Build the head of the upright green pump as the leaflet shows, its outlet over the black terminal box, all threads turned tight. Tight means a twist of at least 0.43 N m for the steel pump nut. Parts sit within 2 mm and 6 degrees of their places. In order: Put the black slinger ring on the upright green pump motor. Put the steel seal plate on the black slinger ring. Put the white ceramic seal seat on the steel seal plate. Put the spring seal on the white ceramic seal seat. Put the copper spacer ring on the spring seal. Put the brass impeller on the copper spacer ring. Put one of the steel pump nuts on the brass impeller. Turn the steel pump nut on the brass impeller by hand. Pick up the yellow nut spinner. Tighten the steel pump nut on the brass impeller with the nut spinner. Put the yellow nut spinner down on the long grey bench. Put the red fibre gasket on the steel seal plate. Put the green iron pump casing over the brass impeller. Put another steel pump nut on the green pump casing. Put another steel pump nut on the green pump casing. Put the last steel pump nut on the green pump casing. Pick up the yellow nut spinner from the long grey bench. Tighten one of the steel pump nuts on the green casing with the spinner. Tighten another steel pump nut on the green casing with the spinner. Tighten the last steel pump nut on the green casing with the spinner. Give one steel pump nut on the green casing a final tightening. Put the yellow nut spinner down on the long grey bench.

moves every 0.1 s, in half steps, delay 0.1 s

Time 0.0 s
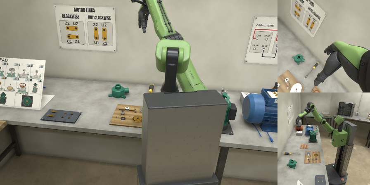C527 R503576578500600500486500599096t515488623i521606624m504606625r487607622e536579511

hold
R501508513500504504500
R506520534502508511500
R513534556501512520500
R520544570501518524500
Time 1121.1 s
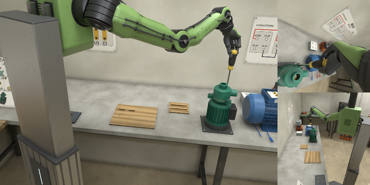C527 R616598540517594471572508569025t515524624i524564625m507563625r490543556e536568492

R506500496527554519500t502516496i499492498
R503500497527550514500t502515497i499493498
R503500497522542510500
R503502499513526505500t502517496i498493498
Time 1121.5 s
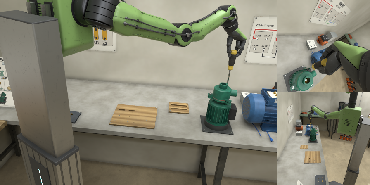C527 R616598539496599488592509539024t514524624i524563625m507563625r490543556e538563493

Rt503519495i498492497m499493498
Rt503517496i499493498m499494498
R499502502t503519495i499492497m500493498
R499502502500500500500t503521494i499491497m500492497
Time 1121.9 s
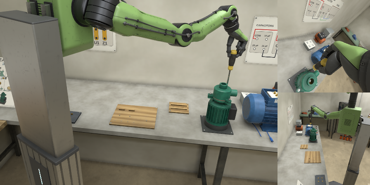C527 R616598539493600495595509529024t515524624i524563625m506563624r490543556e539563492

R500502500504508501500
R501502498509520504500
R501502496520536503500
R501502496529550503500
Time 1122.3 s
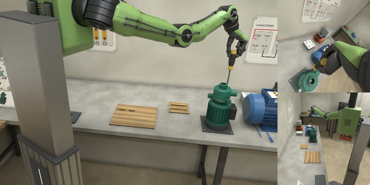C527 R616598539491600498597509523024t514524624i524563625m506563624r490543556e539563492

R500502496534558500500
R498502495537560499500
R495504496541558492500
R493504495544554487500
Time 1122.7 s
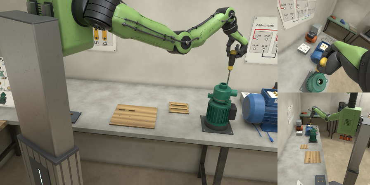C527 R616598538495597523599508486023t514525624i524563625m506563624r490543556e537570487

R493506495542544484500
R494506498541532483500
R496506500528518489500
hold
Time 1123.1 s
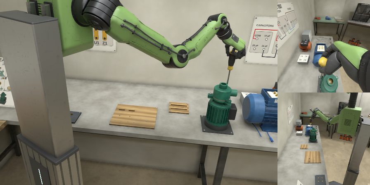C527 R616598538516586549591507458024t514525624i524563625m506564624r490543556e534583478

R500502504503502499500
hold
R500502504i498491497m500492499
Rt502511497i499495498m500496499
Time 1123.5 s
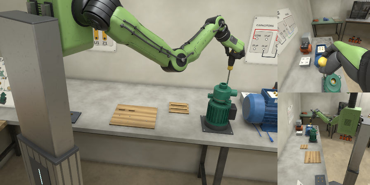C527 R616598538519583553589507456024t515525624i524563625m506564624r490543556e533585476

Rt500501500i500499500m500499500
Rt500499500i500501500m500501500
Rt500498500i500503500m500503500
Rt500497500i500504500m500504500
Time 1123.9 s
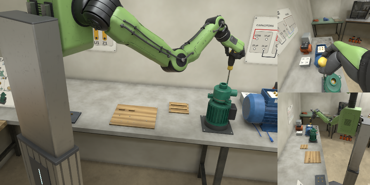C527 R616598538519583553589507456026t514523624i524564625m506564624r490543556e533585477

Rt500494500i500510500m500508500r500499502
Rt500496500m500507501r500499505
Rt500499500m500505501r500497506
Rm500503501r500498506
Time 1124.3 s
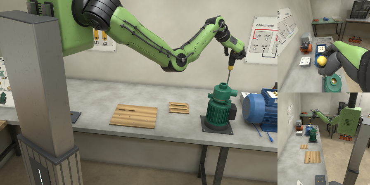C527 R616598538519583553589507456039t514518624i524573625m506572624r490542558e533585477

Rt501501500r500499505
R499500502500500500500
hold
hold
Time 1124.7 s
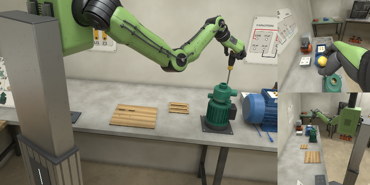C527 R616598538519583553589508456041t515519624i524574625m506575625r490540565e533585477

hold
R500498500495498502500
R502498501490494505500
R505496504479486509500
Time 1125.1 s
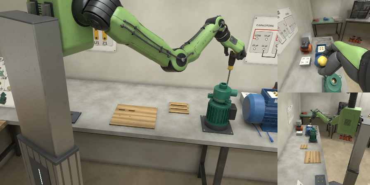C527 R616598538518583552590508456041t515519624i524574625m506575625r490540566e533584477

R504496506469474514500
R505494510456456515500
R505496510449440515500
R505496510450430509500
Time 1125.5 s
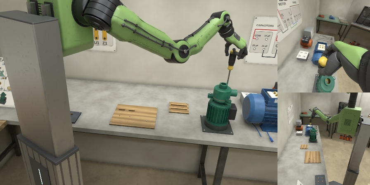C527 R616598539503594535596508472041t515519624i524574625m506575625r490540566e536575484

R501498509454424502500
R499498508457420494500
R497498507457420488500
R495500509460422482500
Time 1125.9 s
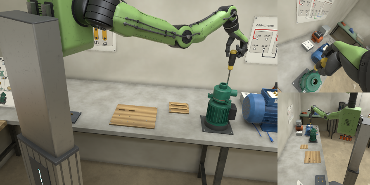C527 R616598539491600499597509522041t515519624i524574625m506575625r490540566e539563492

R491502507460424476500
R489504506461426468500
R488504504463430462500
R489504502471444465500
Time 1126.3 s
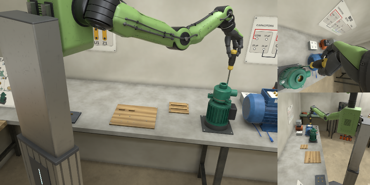C527 R616598540517594472573507568041t515519624i524574625m506575625r490540566e536568492

R491502501479460471500
R496502500489478483500
hold
hold
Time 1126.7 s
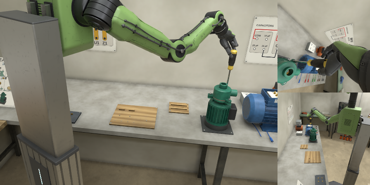C527 R615598540545583467550507586041t515519624i524574625m506575625r490540566e532578488

hold
Rt500504500i499496500m500496500
Rt500505500i499495500m500495500
Rt500505500m500495500
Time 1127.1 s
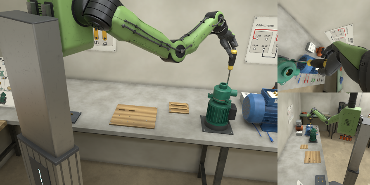C527 R615598540545583467550507586035t515522624i523571625m506572625r490540566e532578488

Rt500504500i500496500m500495500
Rt500504500i500496500m500495500
Rt500499500i500495500m500495500
Rt500504499i500499500m500498499
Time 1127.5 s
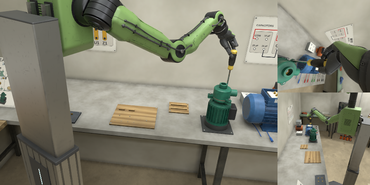C527 R615598540545583467550507586029t515524625i523568625m506567626r490540566e532578488

Rt501513497i500496499m500496498r500500498
Rt501522494i499494498m500494497r500500497
Ri499492497m499492496
Rt501520494i499490497m499490496r500500497
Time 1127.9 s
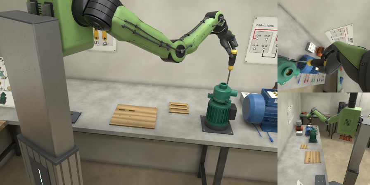C527 R615598540545583467550507586027t516526624i524568625m507567625r490540563e532578488

Rt501519495r500500497
hold
Rm500490497r500501497
hold
hold
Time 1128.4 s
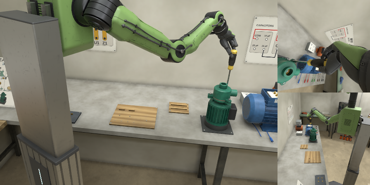C527 R615598540545583467550507586026t515526624i524567625m506567625r490541559e532578488

R502498501503508508500r500501498
R504498500509518516500
R506498500515532523500
R507498498522542528500r500501499
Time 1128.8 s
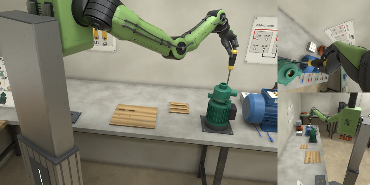C527 R616598540533589467559507580026t515526624i524567625m506567625r490542557e534573490

R508498497525550529500
R508498497526554527500t503520494
R506498496527554523500
R505500498527554519500
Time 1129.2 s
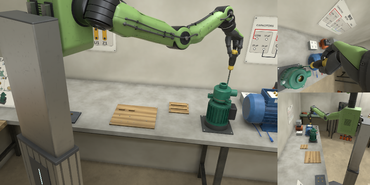C527 R616598539507597476581508558026t515525624i524566625m506566624r490543556e537566493

R503500497527550514500
R503500497522544510500
R501500498513526505500
R500502500506510502500
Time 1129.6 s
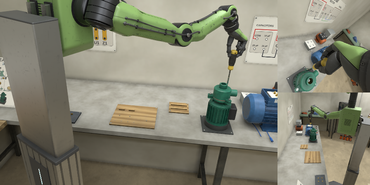C527 R616598539493600493595509530025t515525624i524566625m506566624r490543556e539562492

hold
hold
R500502500506510502500
R500502500511522504500t504521494m500492498
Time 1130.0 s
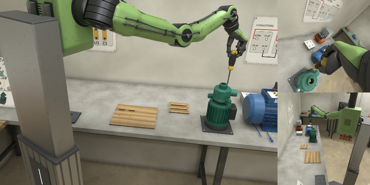C527 R616598539492600496596508526025t515525624i524566625m506566624r490543556e538563492

R501502498522540504500
R501502496529554503500
R500502494534560500500
R498502495537560497500
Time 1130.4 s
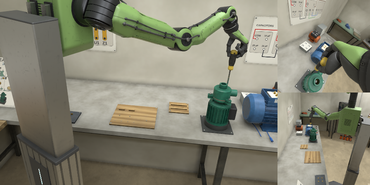C527 R616598538492599514600508499025t515526624i524565625m507566624r490543556e538566490

R495504496541556492500
R493504495544552487500
R493506495542542484500
R494506498538530485500
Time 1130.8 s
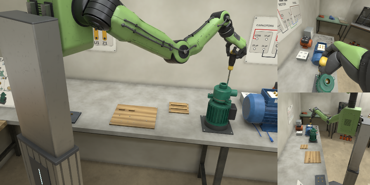C527 R616598538512589545592507462025t514526624i524565625m507567624r490543556e534581480

R496504500525518490500
hold
Rt506521494i498493498m499490498
hold
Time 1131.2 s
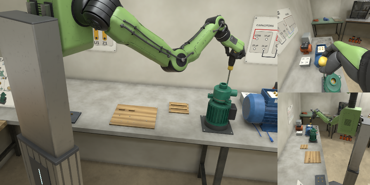C527 R616598538519583553589507456026t514526624i524565625m507567624r490543556e533584477

Rt505516496i499494499m499493499
Rt501505499i500498499m500497499
Rt500499500i501500500m501500500
Rt500498500i500502500m501502500
Rt500497500i500503500m500503500
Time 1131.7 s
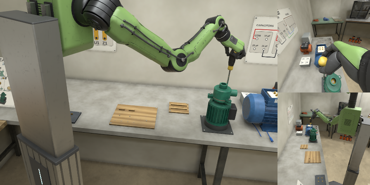C527 R616598538519583553589508456028t514524624i525566625m507568625r490543556e533584477

Rt500496500i500505500m500504500
Rt500495500i500506500m499505500r500498504
R500500500t501497500r500497506
Ri499503500r500498507
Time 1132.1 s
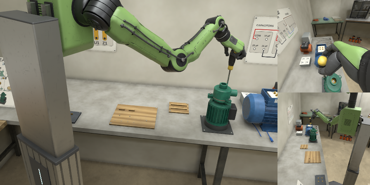C527 R616598538519583553589508456038t514520624i524572625m507574625r490542558e533585477

Rr500499506
hold
hold
hold
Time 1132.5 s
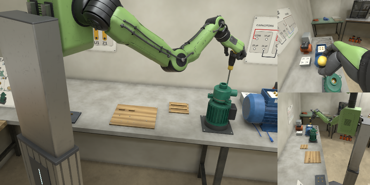C527 R616598538519583553589508456041t515519624i524574625m506575625r490540565e533585477

R502498501496496500500
R501498503490492505500
R502496505479486511500
R504496506469474514500
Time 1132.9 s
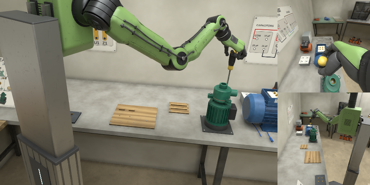C527 R616598538515586549591508458041t515519624i524574625m506575625r490540566e533583478

R507494509458456514500
R505496510450440513500
R503496510450430509500
R501498509452424503500
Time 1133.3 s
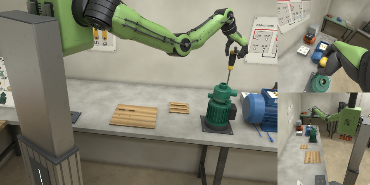C527 R616598539494598521599508489041t515519624i524574625m506575625r490540566e537572487

R499498508456422496500
R496498509459420489500
R495500509460422481500
R491502507460422476500
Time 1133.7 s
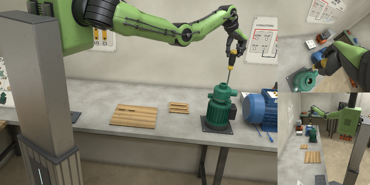C527 R616598540497599487591508541041t515519624i524574625m506575625r490540566e538562492

R490504505461426468500
R490502505465430463500
R489504502471444465500
R491502501479460471500
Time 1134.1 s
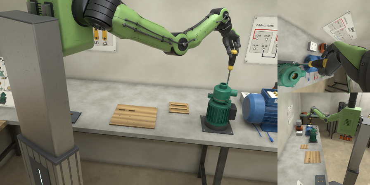C527 R616598540532589468560507579041t515519624i524574625m506575625r490540566e535572491

R496502500489478483500
R499502502496492494500
R500500500
hold
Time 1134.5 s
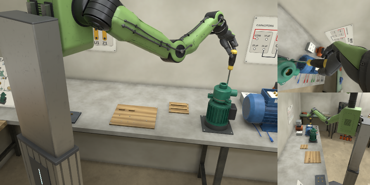C527 R615598540546583467549507587041t515519624i524574625m506575625r490540566e532578488

hold
R500500500t500504500i500497500m500497500
Rt500505500i500496500m500496500
Rt500505500i500496500m500496500
Rt500504500i500496500m500496500
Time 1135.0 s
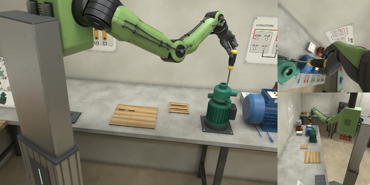C527 R615598540546583467550507587035t515522624i524572625m506572625r490540566e532578488

Rt500504500i500496500m500496500
Rt500504500i500496500m500496500
Rt500504500i500496500m500496500
Rt500499500i500501500m500496500
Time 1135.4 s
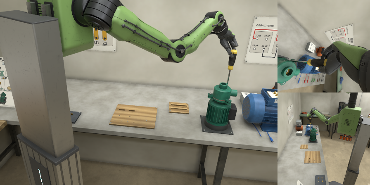C527 R615598540546583467550507587027t515526624i524568625m506568625r490540566e532578488

Rt501507498i500497499m500498499
Rt501516496i499494498m500496498r500501497
Rt502522494i499491498m500493497r500500497
Rt501520494m500492497r500500497
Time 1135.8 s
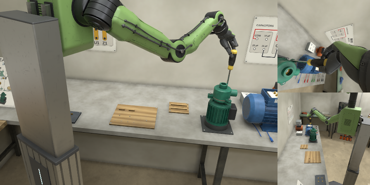C527 R615598540546583467550507587024t515528624i524567625m506567625r490541564e532578488

Ri499490497m499490496r500500497
hold
Rr500501497
hold
R500498500503508508500m500491497r500501497
R503498499509518516500
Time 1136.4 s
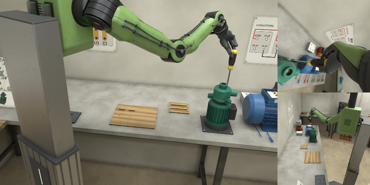C527 R615598540545583467550507586023t515528624i524566625m506566625r490541559e533577488

R506498500517532524500
R509498499522544528500t502519494r500501498
R508498497525550529500
R508498495526552527500
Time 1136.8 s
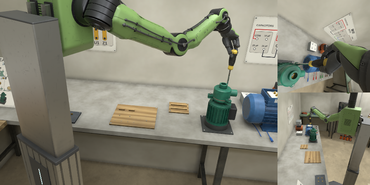C527 R616598540525592469566507575023t513528624i524566625m506566624r490542557e535571491

R507498494527554523500
R504498495529554520500t505520494i499492498
R503500497527552514500
R501500496522544510500
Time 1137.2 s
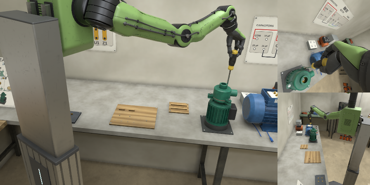C527 R616598539500599483588508547023t512527624i524564624m506566624r490543556e538563493

R501500496513526505500t507521494
hold
hold
hold
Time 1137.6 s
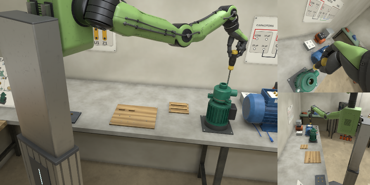C527 R617598539493600494595508529023t513527624i524564625m506567624r490543556e538563492

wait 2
R497502501t508521494i498493498
hold
R499502502501502503500
hold
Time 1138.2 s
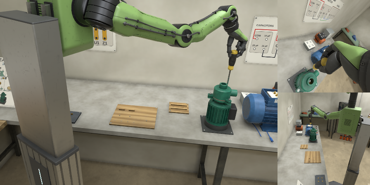C527 R616598539493600494595508529023t514528624i524564625m506567624r490543556e538563492

hold
R499502502502502501500
R500502500506510502500
R501502498511522504500
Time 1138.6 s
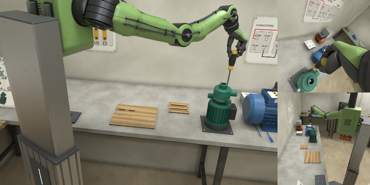C527 R616598539493600495595508529023t514528624i523565625m506566624r490543556e538563492

R500502494522540504500
R500504494529554503500
R498504493536560501500
R497504492539562498500
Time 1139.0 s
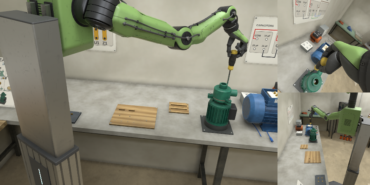C527 R616598539492599510600508505023t514528624i523564625m506567624r490543556e538566490

R496506494541558492500
R494506493545552489500t508521493
R494508493544544487500
R494508493538532485500
